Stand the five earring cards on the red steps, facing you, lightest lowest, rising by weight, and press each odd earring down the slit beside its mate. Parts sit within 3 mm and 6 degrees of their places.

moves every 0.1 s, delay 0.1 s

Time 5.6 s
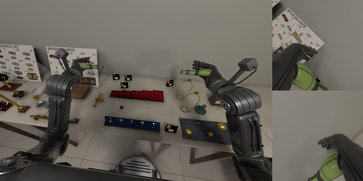C547 R562557343438521575577499564096t515488623i521606624m504606625r487607622l472604602e602607253 L440563363555531577580505441096t515512623i522395624m504394625r487408623l472401605e408612275

Lr503525452l505539452
Ll502512464
Ll500499484
hold
R505499496 L502500502499501502500t500489501i500515501m500512500r500499499l500500497
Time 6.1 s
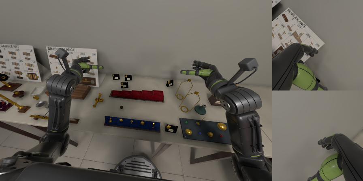C547 R562556343438521575577499564096t515488623i521606624m504606625r487607622l472604602e602607253 L440563363555531577580505441096t515512623i524395624m506394625r490460567l479461563e408612275

R515499491 L506502508498503505500t500488501
R527500484 L512505515497505509500t500486501i500512500m500512500
R538500478 L517508521495507512500t500488500i500511500m500512500
R544500474 L519509524494508514500t500488500i500512500m500512500
R545500474 L520510526493508515500t500488500i500512500m500512500
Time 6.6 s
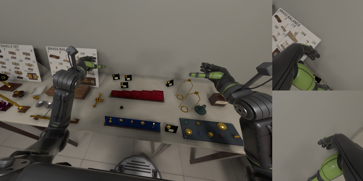C547 R575556336437521575577498564096t515488623i521606624m504606625r487607622l472604602e610604236 L446566370556544570574512434066t515494625i524415626m506412625r490460566l478461560e407607283

R538500478500501500500 L520511527493509516500t500489500i500512500m500512500
R527499484 L520511528493509516500t500490500i500505500m500512500
R515499491 L520510527494509515500t500491500i500506500m500505500
R505499496 L520510527494509515500t500497500i500504500m500505500
L521511527493509516500t500497500
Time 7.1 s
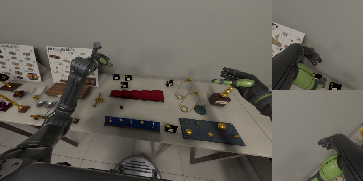C547 R589556328438521575577498564096t515488623i521606624m504606625r487607622l472604602e611603224 L456573383551565556559521422037t515479625i524428626m506428625r490459566l478461560e410599294

L521511527493508516500t500496499i499503499m500503499
L521510527494508515500t501485497i499508498m500507498r500500498l501499498
L522510526494509515500t500496499i500502499m500502499r500501500l501500500
L522511526493509515500t501491498i500504499m500505499r500500498l500499498
L521512526493509515500t499507501i501495501m501497501r500500501l500500501
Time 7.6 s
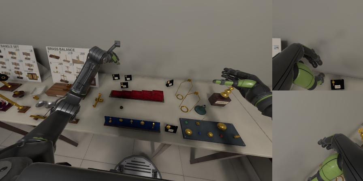C547 R590556328438521576577498564096t515488623i521606624m504606625r487607622l472604602e611603223 L466580398537585539538524411018t516468623i523436624m506434624r490460565l479461559e419588306

L520514525494509515500
L518516522494509516500t499507502i500496501m500496501
L515518518495507514500
L512519514496505510500
L509522511498504506500
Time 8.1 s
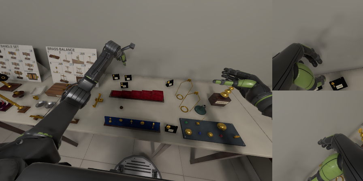C547 R590557328438521576577498564096t515488623i521606624m504606625r487607622l472604602e611603223 L475589410516596523517520404029t515475624i524431625m506431625r490460566l479461560e432576315

L507526509
L504530506
L503531503e504508498
L501528501
L499524500
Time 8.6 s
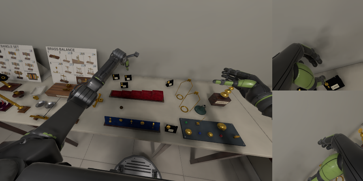C547 R589557328438521576577498564096t515488623i521606624m504606625r487607622l472604602e610603223 L479604414511597520512519403029t515475625i524431625m506431625r490460566l479461560e438578315

L499516499
hold
hold
hold
hold
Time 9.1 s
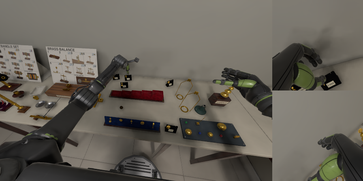C547 R589556328438521575577498564096t515488623i521606624m504606625r487607622l472604602e611603223 L479612414511597521512519403029t515475625i524431625m506431625r490460566l479461560e439580314

hold
R498498498 L498498498
L498497498
R498498498
hold
L498499499
L498500499
L499506499
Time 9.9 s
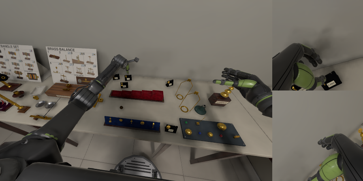C547 R589556327438521575577498564096t515488623i521606624m504606625r487607622l472604602e611603223 L479611414511597521512519403029t515475625i524431625m506431625r490460566l479461560e438580314

L499514498
L499520497500499500500
L498523498
L499522498
L499520499
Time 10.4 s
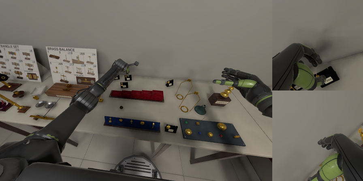C547 R589556327438521575577498564096t515488623i521606624m504606625r487607622l472604602e611603223 L479619414511597521513519403029t515475625i524431625m506431625r490460566l479461560e439584313

L499516499
L499513499
L499507499
hold
hold
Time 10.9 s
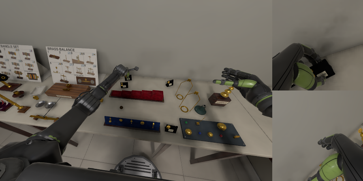C547 R589556327438521575577498564096t515488623i521606624m504606625r487607622l472604602e611603223 L479628414511597521513519403029t515475625i524431625m506431625r490460566l479461560e440586312

Lt500494500i500504500m500504500
hold
Lt500494500i500504500m500505500
Lt500495500i500504500m500504500
Lt500495500i500504500m500504500
